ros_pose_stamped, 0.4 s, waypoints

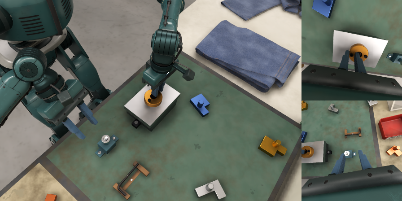R 461 -176 153, 58 7 -81, 12 -99 0, 40. L 507 79 93, 0 0 -100, -5 -100 0, 17. Base. Camera 739 -323 746, -29 46 -84, 78 62 7
right_pose: {position: {x: 0.4612, y: -0.1762, z: 0.1527}, orientation: {x: -0.951, y: -0.059, z: -0.304, w: 0.020}}
right_gripper: {position: 0.0397}
left_pose: {position: {x: 0.5066, y: 0.0794, z: 0.0930}, orientation: {x: 1.000, y: -0.025, z: 0.002, w: 0.002}}
left_gripper: {position: 0.0167}
base: {forward: 0.0000, left: 0.0000, turn_left: 0.000}

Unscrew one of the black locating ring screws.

right_pose: {position: {x: 0.4617, y: -0.1761, z: 0.1526}, orientation: {x: -0.950, y: -0.059, z: -0.305, w: 0.019}}
left_pose: {position: {x: 0.5074, y: 0.0802, z: 0.0933}, orientation: {x: 0.919, y: -0.393, z: 0.002, w: 0.003}}
left_gripper: {position: 0.0000}
base: {forward: 0.0005, left: 0.0005, turn_left: 0.000}
